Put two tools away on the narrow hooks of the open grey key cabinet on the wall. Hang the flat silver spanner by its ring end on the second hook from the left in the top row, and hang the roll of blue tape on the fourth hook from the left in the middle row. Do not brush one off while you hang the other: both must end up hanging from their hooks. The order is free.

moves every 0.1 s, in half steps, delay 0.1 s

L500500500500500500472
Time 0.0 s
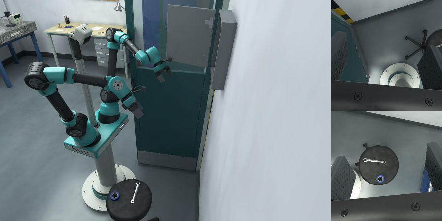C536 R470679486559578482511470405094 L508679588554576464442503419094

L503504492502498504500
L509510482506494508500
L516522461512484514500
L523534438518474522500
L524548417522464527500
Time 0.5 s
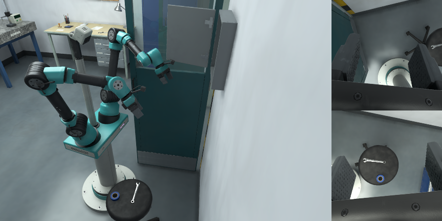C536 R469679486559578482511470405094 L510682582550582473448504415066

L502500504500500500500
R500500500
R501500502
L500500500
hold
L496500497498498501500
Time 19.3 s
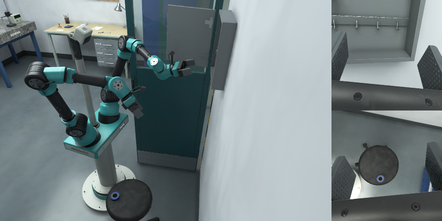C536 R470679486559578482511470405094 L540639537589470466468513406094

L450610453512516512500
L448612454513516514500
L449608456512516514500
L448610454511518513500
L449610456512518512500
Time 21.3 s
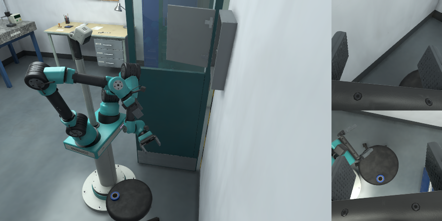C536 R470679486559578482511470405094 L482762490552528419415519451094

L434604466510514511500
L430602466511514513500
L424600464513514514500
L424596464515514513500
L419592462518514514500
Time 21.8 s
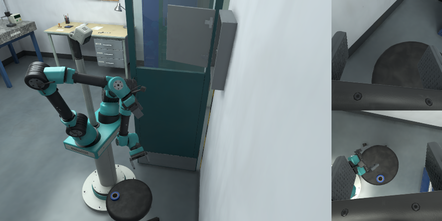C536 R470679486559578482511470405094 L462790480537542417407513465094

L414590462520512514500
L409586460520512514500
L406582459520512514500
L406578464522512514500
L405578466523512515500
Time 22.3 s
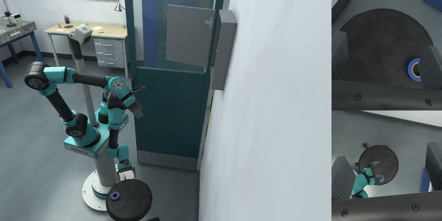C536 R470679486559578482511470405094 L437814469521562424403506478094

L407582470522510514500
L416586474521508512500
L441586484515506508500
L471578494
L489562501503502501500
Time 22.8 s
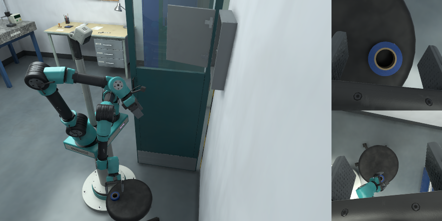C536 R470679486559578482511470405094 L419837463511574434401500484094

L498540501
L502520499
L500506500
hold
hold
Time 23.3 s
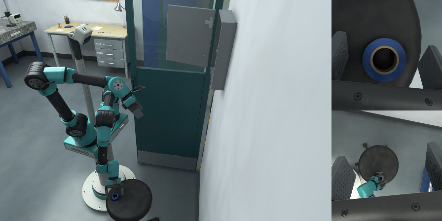C536 R470679486559578482511470405094 L419842463510574434401500485094

L499514498500500500460
L499528498500500500460
L500526500500498500460
L500514500498498501460
L499506498500500500460
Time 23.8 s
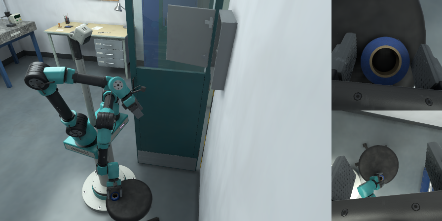C536 R470679486559578482511470405094 L419847463511574434401500484065

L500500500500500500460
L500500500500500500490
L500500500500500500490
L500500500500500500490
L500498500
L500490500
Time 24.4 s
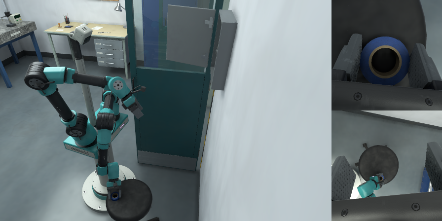C536 R470679486559578482511470405094 L419847463511574434401500484061

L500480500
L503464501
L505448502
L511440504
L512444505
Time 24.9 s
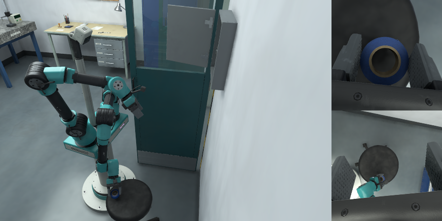C536 R470679486559578482511470405094 L420836463511574434401500484062

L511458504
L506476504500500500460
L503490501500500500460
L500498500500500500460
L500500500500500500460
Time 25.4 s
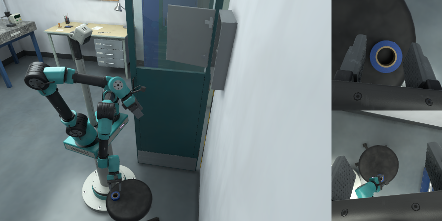C536 R470679486559578482511470405094 L421830464511574434401500484051

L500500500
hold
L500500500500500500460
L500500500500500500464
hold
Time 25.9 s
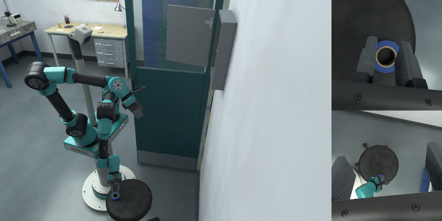C536 R470679486559578482511470405094 L421830464511574434401500484018

hold
hold
L497510499500500500540
L492524497500500500540
L489544496500500500540
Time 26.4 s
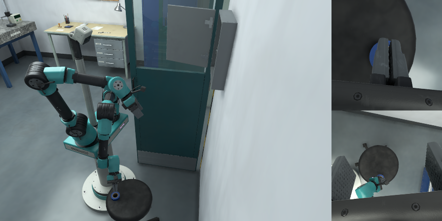C536 R470679486559578482511470405094 L420832464511574434401500484011

L489556496500500500540
L493548499500500500540
L496532500500500500540
L500516500500500500540
L500506500500500500540
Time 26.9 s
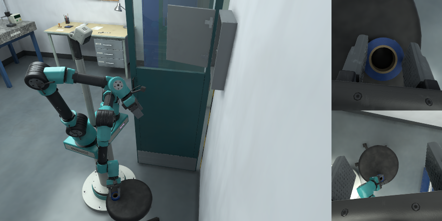C536 R470679486559578482511470405094 L419843463511574434401500484056

L500500500500500500538
hold
hold
hold
L502514499500500500460
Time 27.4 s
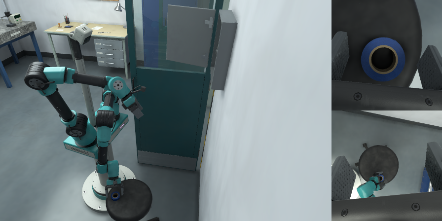C536 R470679486559578482511470405094 L419843463511574434401500484094

L502528499500500500460
L500524500500500500460
L499512498500500500460
L499504498500500500460
L500502500500500500460
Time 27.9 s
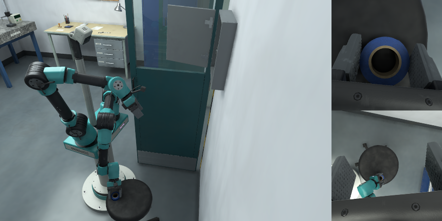C536 R470679486559578482511470405094 L419847463511574434401500484061

L500500500500502500490
L500500500500500500490
L500492500500500500490
L500480500
L503462501
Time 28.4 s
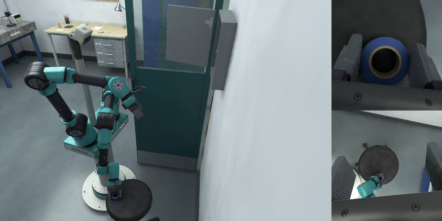C536 R470679486559578482511470405094 L419845463510574434401500485061

L506448504
L511442504
L513444505
L509458505
L505474502
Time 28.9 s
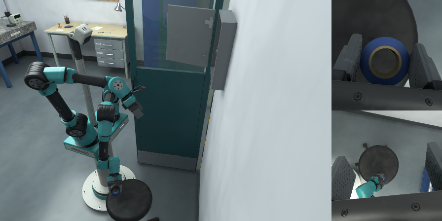C536 R470679486559578482511470405094 L421831464510575434401500485061

L503488501
hold
hold
hold
L513492498498498501500
L528480498496498502500
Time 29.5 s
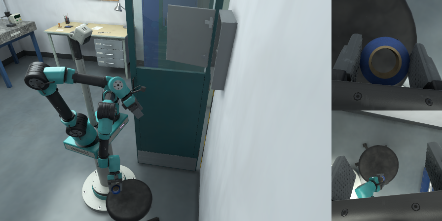C536 R470679486559578482511470405094 L422830464510574434401500485061

L552462497495496498500
L576448496493494495500
L593436494492490493500
L602430494492486488500
L605424495494484483500
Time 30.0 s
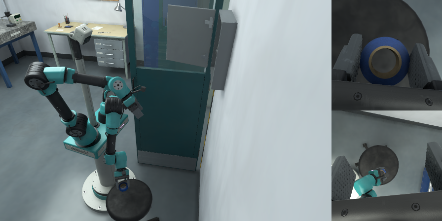C536 R470679486559578482511470405094 L441816463518570430402503478061

L601422497496482482500
L599416498494482483500
L596412500494482483500
L591408504493484486500
L587408509489486487500
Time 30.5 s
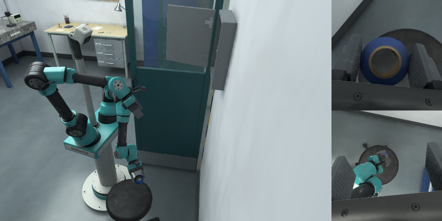C536 R470679486559578482511470405094 L468793463540561431409516462061

L585406514486490489500
L583404519484494490500
L579404526479496490500
L576402527478498491500
L571398527476500492500
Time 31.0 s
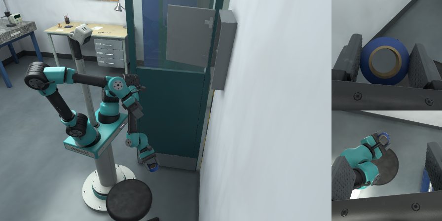C536 R470679486559578482511470405094 L491767469550546426414518453061

L566396530474502493500
L560394531474504493500
L558390532474506493500
L557388530475504490500
L556390528479498488500
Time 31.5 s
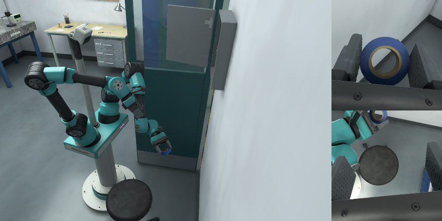C536 R470679486559578482512470405094 L509737477550523416413513452061

L562388527482492486500
L567390527485488487500
L569392526488484486500
L567392527491478487500
L565392528491476487500
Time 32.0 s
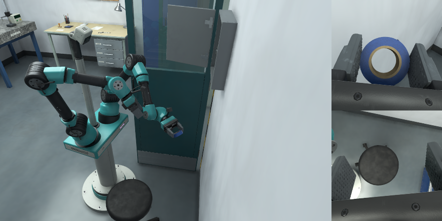C536 R470679486559578482511470405094 L526707485560505420420517442061

L563390529489476487500
L558388532490474489500
L548388534491476491500
L541386538488478490500
L538382546486480489500
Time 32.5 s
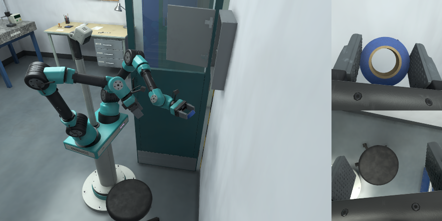C536 R470679486559578482511470405094 L542676494576491436438518424061

L533388553485484487500
L529386564482484482500
L525390568482486478500
L521390570481488476500
L518390569481488476500
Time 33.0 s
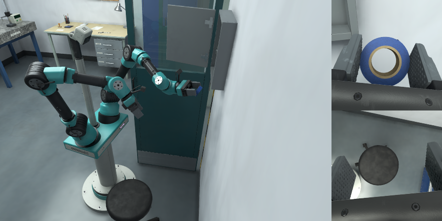C536 R470679486559578482511470405094 L550645511581469451452514413061

L520388568481486474500
L525390564481482476500
L530390561482478482500
L533400553484474490500
L534412546486472494500
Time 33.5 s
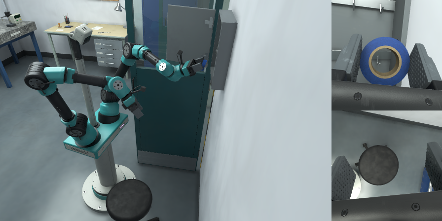C536 R470679486559578482511470405094 L556615528579447471470506405061

L524436531490478498500
L514464515494488501500
L506482508496494502500
hold
hold
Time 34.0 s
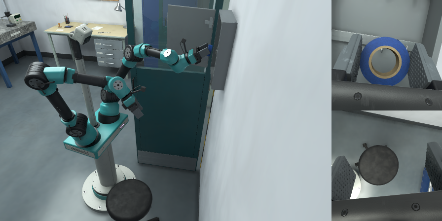C536 R470679486559578482511470405094 L561603535582444487484500401061

hold
L512500497
L526500494
L545500491
L556498491
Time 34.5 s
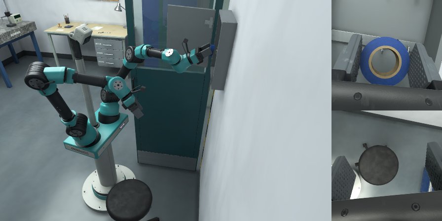C536 R470679486559578482511470405094 L566602534582445487484500401061

L551502491
L534502492
L524504495
L519508497
L509510500
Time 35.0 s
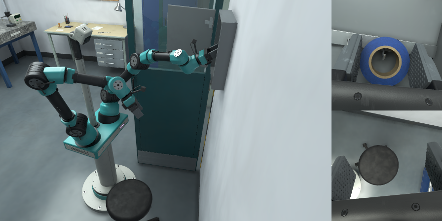C536 R470679486559578482511470405094 L576603532582445487484500401061

L503510501
hold
L500502500
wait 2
L499500498500500500511
hold
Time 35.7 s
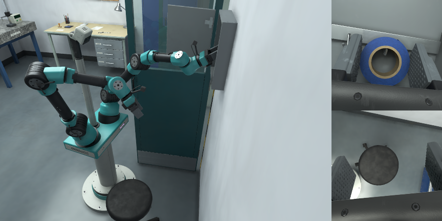C536 R470679486559578482511470405094 L577605532582444487484500401061

L500500500
hold
hold
hold
L487502502
L470502506
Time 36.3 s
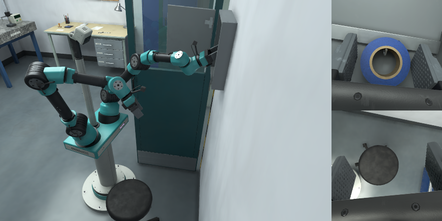C536 R470679486559578482511470405094 L576605532582444487484500401072

L447500510
L428504513
L412506516
L401506517
L403506516
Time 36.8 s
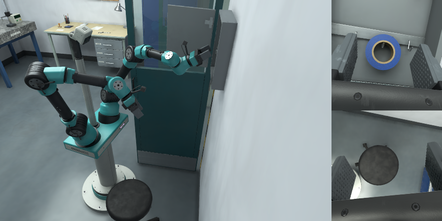C536 R470679486559578482511470405094 L558606535582444487484500401072

L412506516500500500500
L436504511
L462502505
L483502502
hold
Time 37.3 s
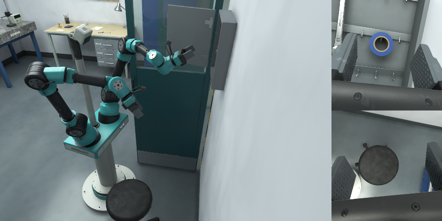C536 R470679486559578482511470405094 L540607538582444486484500401072

hold
hold
hold
hold
hold
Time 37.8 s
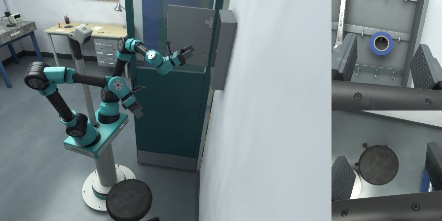C536 R470679486559578482511470405094 L540607538582444487484500401072

hold
hold
hold
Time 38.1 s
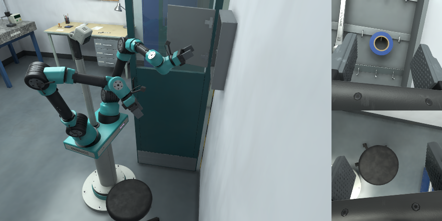C536 R470679486559578482511470405094 L540607538582444487484500401072

hold
hold
hold
hold
hold
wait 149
done
